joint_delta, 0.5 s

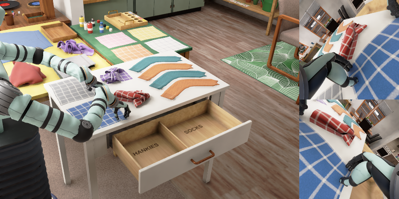R joints 52 33 -51 86 49 -82 80, 588 -115 863, 0 0 -100, 100 3 0, 29, tips 12 17 105, 18 59 106, 3 58 105. L joints 60 35 -65 87 53 -82 94, 578 96 862, 0 0 -100, -100 -2 0, 28, tips 13 -19 104, 18 -60 105, 3 -59 105. Torso joints 288. Base. Camera -6 -1325 1853, 45 71 -55, 85 -52 2

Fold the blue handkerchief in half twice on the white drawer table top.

R499499498496495505499479t500511500i500487500m500489500 L499498499496502502497488t500495500i500507500m500507500 B500500500
